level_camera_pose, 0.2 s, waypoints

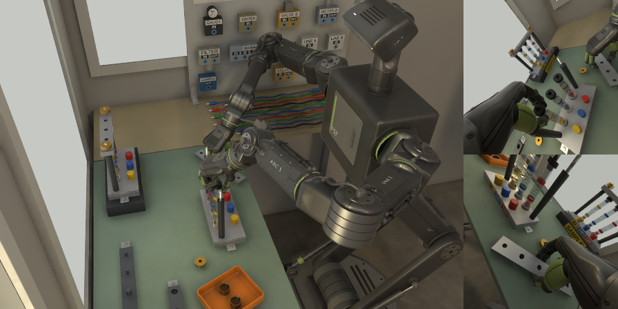R -44 943 1118, -3 100 -3, -72 -4 -70, 31, tips 15 22 124, 24 67 126, 6 68 125, -10 43 56, -22 42 51. L -38 791 848, -3 100 2, 91 4 -42, 14, tips 15 -32 124, 23 -60 125, 6 -61 124, -10 -43 56, -22 -41 51. Base. Camera 959, 0 63 78, 100 0 0
R489736530497600497428496430031t500500500i500500500m500500500r500500500l500500500 L490698462497600502591504458014t500500500i500500500m500500500r500500500l500500500 B500500500

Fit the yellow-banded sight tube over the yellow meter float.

R489736530497600497428496430016t502521495i499489497m499490497l501500500 L490699462497600502591504458000t502484495i498510496m500507497
